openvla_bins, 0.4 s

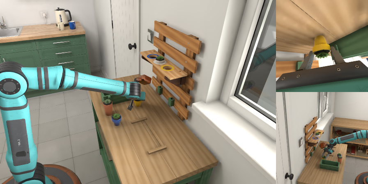R -1 44 1246, 12 23 97, -99 -9 14, 56. Base. Camera 767, 0 -84 -54

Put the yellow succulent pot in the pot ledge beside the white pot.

111 102 74 129 143 136 119 128 128 128
